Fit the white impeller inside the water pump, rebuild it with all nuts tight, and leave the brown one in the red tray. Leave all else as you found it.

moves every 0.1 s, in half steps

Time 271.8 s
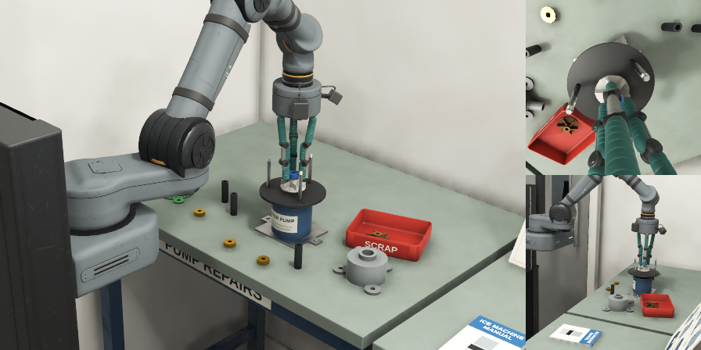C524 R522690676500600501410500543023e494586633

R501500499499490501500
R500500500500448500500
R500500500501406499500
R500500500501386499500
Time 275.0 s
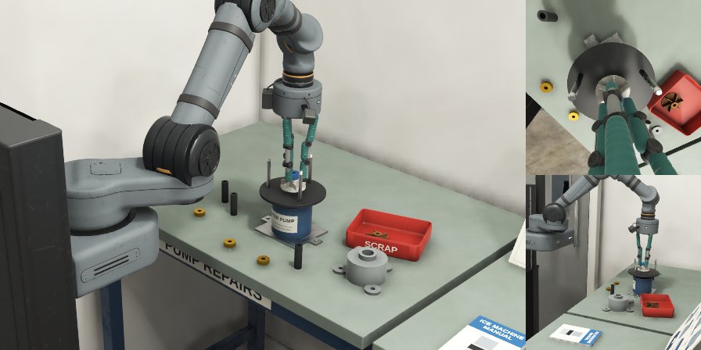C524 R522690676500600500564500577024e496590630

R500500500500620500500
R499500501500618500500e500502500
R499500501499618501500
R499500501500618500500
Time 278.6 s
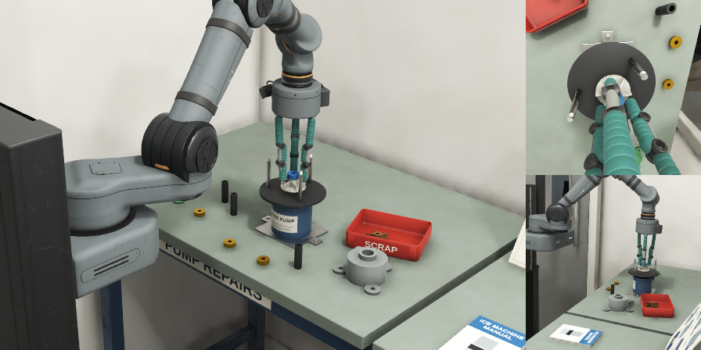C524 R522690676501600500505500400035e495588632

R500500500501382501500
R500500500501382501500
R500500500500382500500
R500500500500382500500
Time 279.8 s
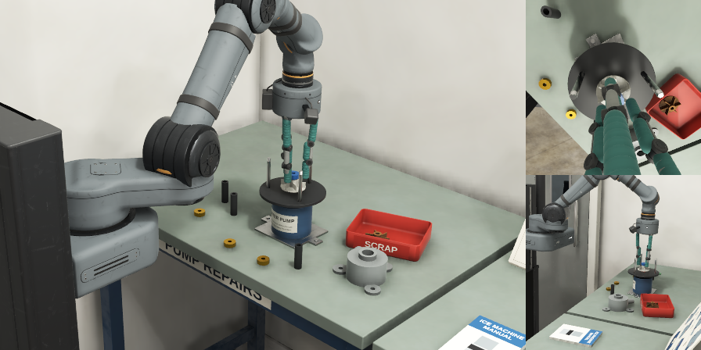C524 R522690676500600500541500591035e496590630

R500500500500430500500
hold
hold
hold
R500500500500500500482
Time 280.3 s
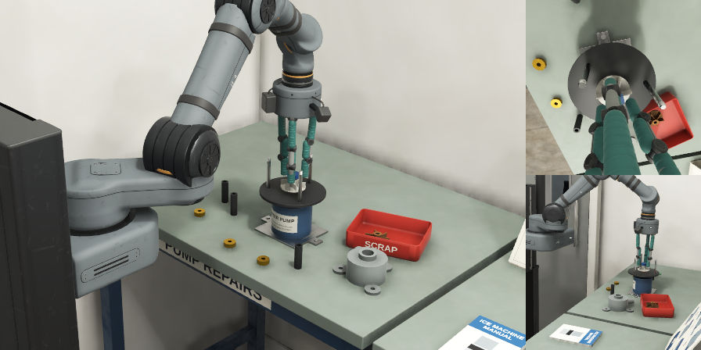C524 R522690676500600500521500598035e496590630

hold
hold
hold
hold
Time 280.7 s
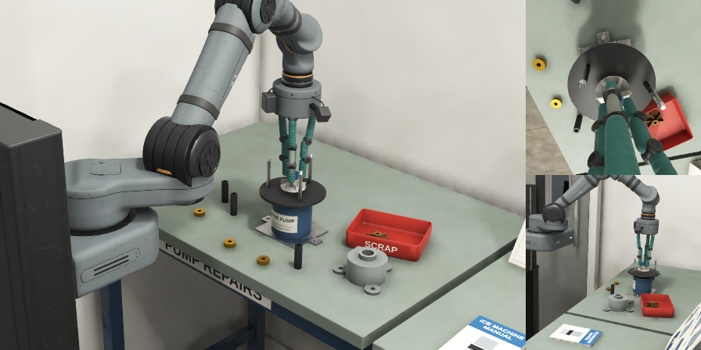C524 R522690676500600500521500598025e496590630

hold
hold
R501500499500500500490
R501500499500508500500
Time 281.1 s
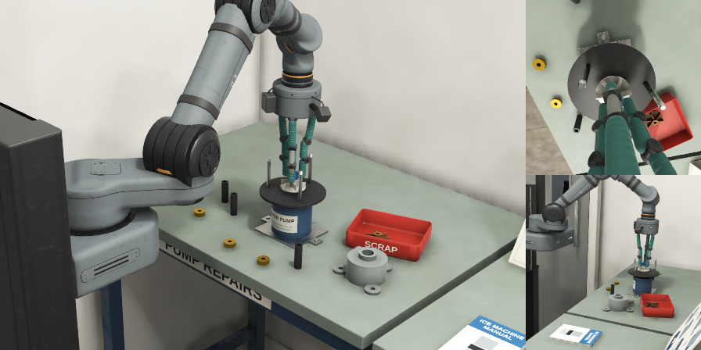C524 R522690676500600500521500598024e496590630

R501500499500550500500
R501500499500594500500
R500500500500614500500
R500500500500620500500
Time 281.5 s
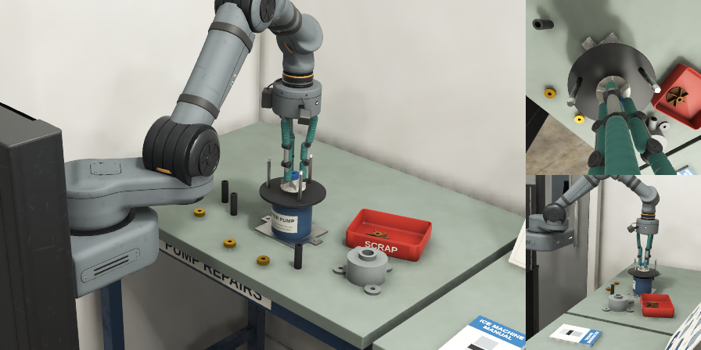C524 R522690676500600500571500570023e496590631

R500500500500620500500
R500500500499620499500e498502496
R500500500499618499500
R500500500500620500500
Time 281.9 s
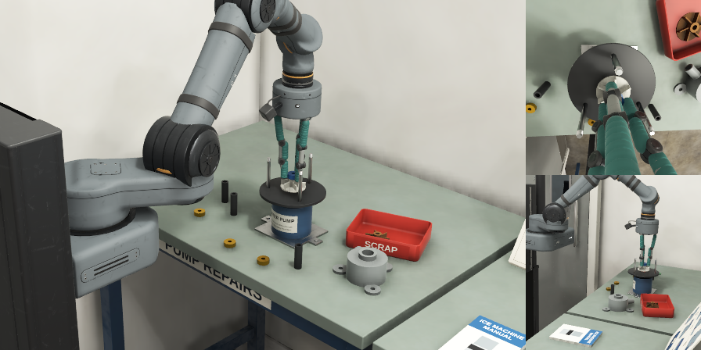C524 R522690676500600500599500488023e496590630

R500500500499620501500
R500500500499618501500
R500500500499618501500
R500500500499620501500
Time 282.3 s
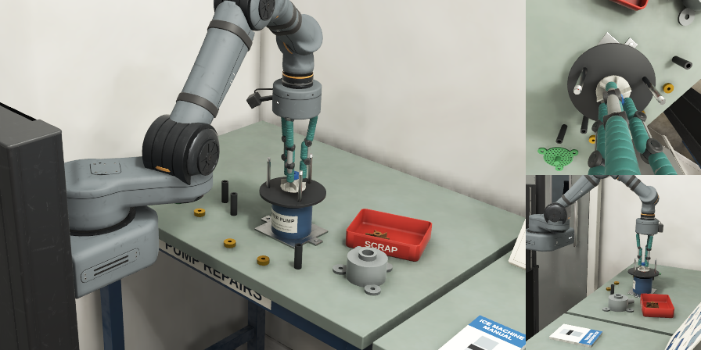C524 R522690676500600501552500415023e496589631

R500500500499618501500
R499500501499620501500
R499500501499620501500
R499500501499620501500
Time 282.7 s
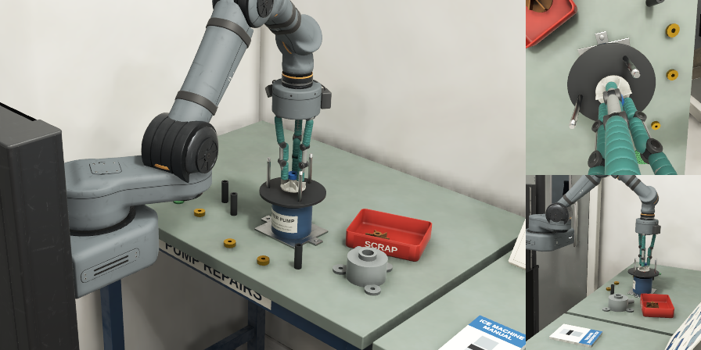C524 R522690675501600501466501406023e495588632

R500500500499620501500
R501500501499620501500e501502501
R501500501499622501500
R501500501500618500500
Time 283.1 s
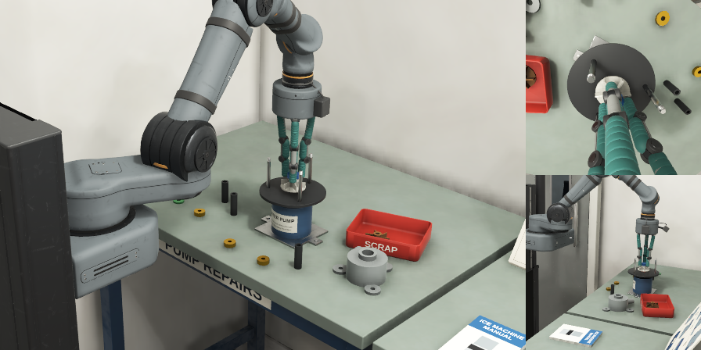C524 R522690675500600500406500466024e495588633

R501500501500600500500
R501500501500582500500
R501500499500572500500
R499500499500564500500
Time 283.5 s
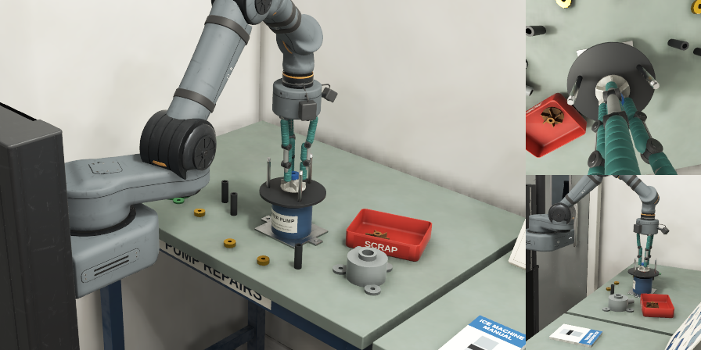C524 R522690676500600501403500525024e494587633

R500500500499542501500
R499500501
hold
R501500501500504500500
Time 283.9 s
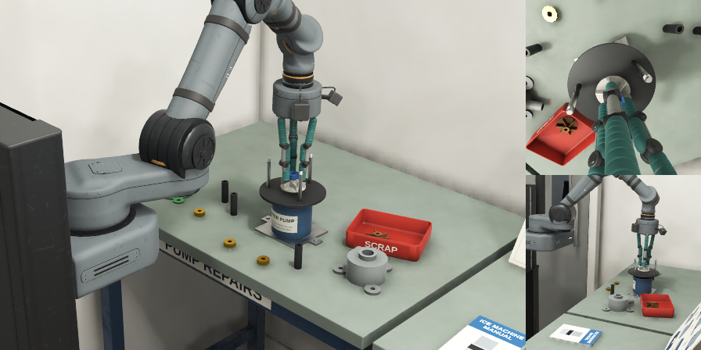C524 R522690675500600500409500542023e494587633

hold
hold
R501500501500502500513
hold
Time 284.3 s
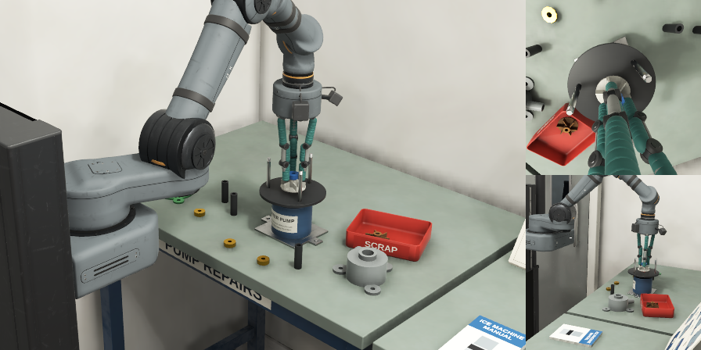C524 R522690675500600500409500542024e494587634

hold
hold
hold
R499500499
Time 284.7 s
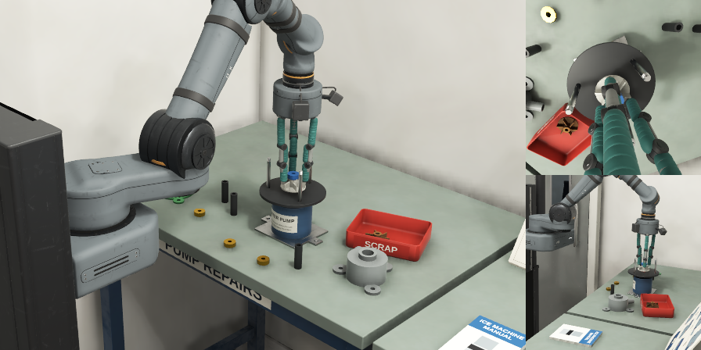C524 R522690676500600500410500543036e494587634

R499494499
R500468500
R501442499500498500500
R512432484500488500500
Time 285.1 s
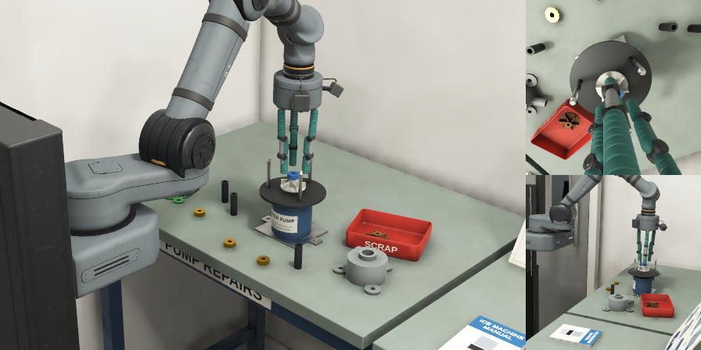C524 R522684675500600500409500542036e493585631

R527442465500476500540
R551468436500472500540
R571496411500472500540
R578522400499474501540
